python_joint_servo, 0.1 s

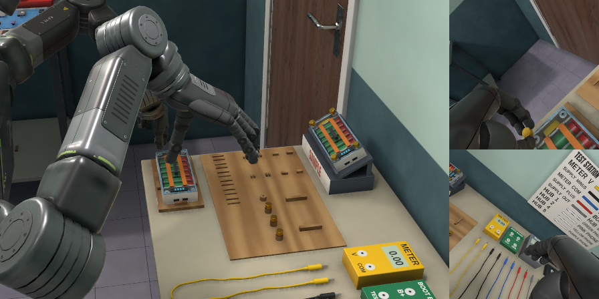R joints 126 56 -76 114 -91 98 -123, 435 -229 358, 0 0 -100, 100 0 0, 96, tips 15 -12 123, 21 106 124, 4 106 125, -13 107 122, -28 104 102. L joints 113 52 -119 125 71 -104 151, 400 306 67, 0 0 -100, -18 -98 0, 7, tips 15 -38 124, 24 -60 125, 7 -59 125, -10 -43 56, -22 -42 51. Torso joints 220. Base. Camera 300 -1028 856, 16 84 -52, 98 -19 0
right.servo_j([2.195, 0.984, -1.333, 1.995, -1.588, 1.714, -2.140])
right.gripper.move(0.096)
right.move_thumb(0.015, -0.012, 0.123)
right.move_index(0.021, 0.106, 0.124)
right.move_middle(0.004, 0.106, 0.125)
right.move_ring(-0.013, 0.107, 0.122)
right.move_little(-0.028, 0.104, 0.102)
left.servo_j([1.965, 0.907, -2.077, 2.186, 1.237, -1.807, 2.642])
left.gripper.move(0.007)
left.move_thumb(0.015, -0.038, 0.124)
left.move_index(0.024, -0.060, 0.125)
left.move_middle(0.007, -0.059, 0.125)
left.move_ring(-0.010, -0.043, 0.056)
left.move_little(-0.022, -0.042, 0.051)
torso.move(0.220)
base.move(0.000, 0.000, 0.000)

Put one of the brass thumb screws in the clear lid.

left.servo_j([1.953, 0.897, -2.074, 2.177, 1.249, -1.812, 2.671])
left.gripper.move(0.000)
left.move_thumb(0.016, -0.047, 0.121)
left.move_index(0.023, -0.055, 0.124)
left.move_middle(0.006, -0.054, 0.123)
left.move_little(-0.021, -0.041, 0.052)
